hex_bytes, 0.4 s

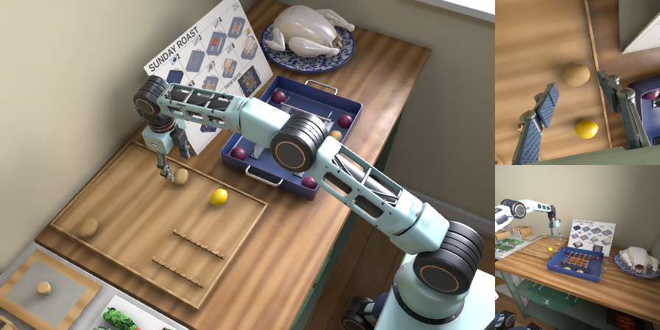R -192 1058 861, 6 99 12, 46 -13 88, 67. Base. Camera 1148, 0 78 63, 100 0 0

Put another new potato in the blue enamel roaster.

80B7F1A1D8797E57EC83A800800800
